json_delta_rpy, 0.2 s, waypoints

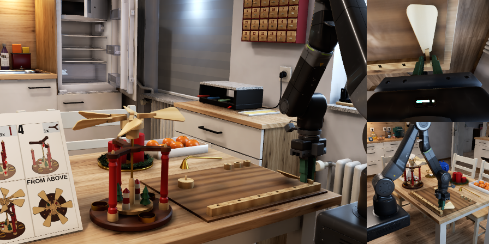R 411 -134 45, -5 1 -100, 0 -100 -1, 20. Base. Camera -440 918 449, 81 -56 -18, -56 -83 3

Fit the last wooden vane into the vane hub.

{"arm": {"position": {"x": -0.1, "y": -0.2, "z": -2.8}, "rotation": {"roll": 0.0, "pitch": -0.1, "yaw": 0.0}}, "base": {"forward": -0.1, "left": 0.1, "turn_left": 0.0}}
